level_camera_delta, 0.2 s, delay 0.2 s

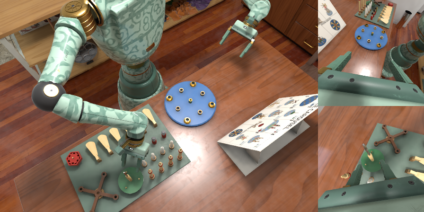R -156 869 202, -21 82 -54, -93 0 36, 52. L 314 820 753, -56 63 -54, -69 0 72, 110. Base. Camera 1765, -4 88 48, 100 5 0

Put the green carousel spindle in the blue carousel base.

R487527470501500501500 L500500500
